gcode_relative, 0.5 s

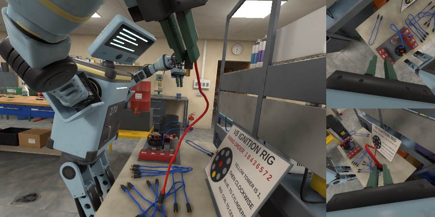R 432 -580 505, 37 60 -71, 85 -53 0, 13. L 446 344 441, 17 -21 -96, -77 -64 0, 21. Base. Camera 417 -860 455, -7 98 -16, 100 8 5

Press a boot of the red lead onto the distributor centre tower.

T1 G91 G1 X0.0 Y0.0 Z0.0 A0.0 B0.0 C0.0 S0.3
